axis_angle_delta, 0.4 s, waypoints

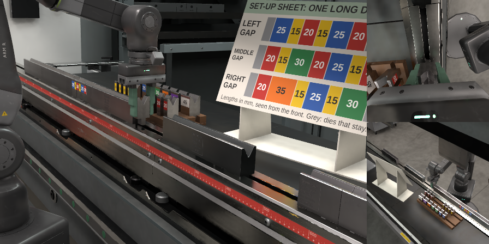R 354 -205 63, 0 0 -100, -90 44 0, 36. Base. Camera -598 -863 339, 84 47 -25, 50 -87 3

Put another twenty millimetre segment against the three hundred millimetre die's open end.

position: 0.2 0.3 -0.9; rotation: 0.18 0.97 0.18 0.1; gripper: 0.0
base: 0.0 0.0 0.0
